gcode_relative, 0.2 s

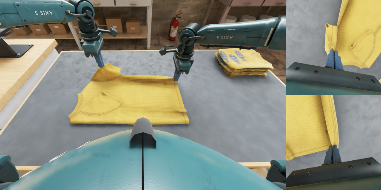R 526 -164 884, 3 0 -100, 100 0 3, 2. L 545 192 950, 1 0 -100, -100 -1 -1, 2. Base. Head 0 52. Camera 105 0 1281, 62 0 -79, 0 -100 0

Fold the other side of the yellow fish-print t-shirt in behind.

T1 G91 G1 X-10.5 Y0.0 Z10.4 A0.0 B-2.5 C0.0 S3.7
T2 G91 G1 X-13.8 Y-0.5 Z13.5 A0.2 B-0.9 C0.0 S5.1
